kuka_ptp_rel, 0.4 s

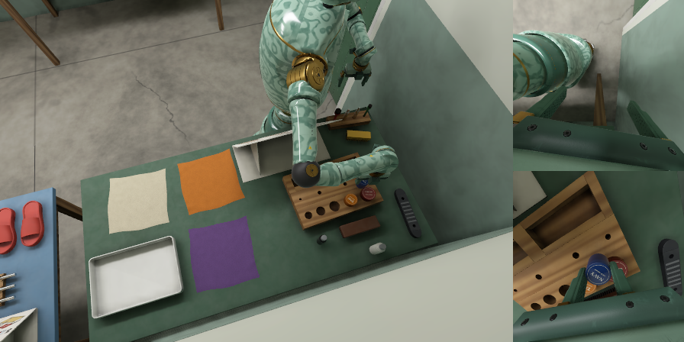R joints 52 75 -62 114 -135 97 -102, 386 -381 915, 0 1 -100, 94 35 1, 41. L joints 26 40 -61 135 86 -132 53, 255 154 847, 0 0 -100, 93 36 0, 110. Torso joints 360. Base. Camera 106 -910 2000, -12 37 -92, 95 31 0

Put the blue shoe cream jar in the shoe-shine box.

R: PTP_REL {A1 -6.89, A2 14.33, A3 0.03, A4 1.41, A5 10.69, A6 -13.92, A7 1.36}
R: GRIP(32.8)
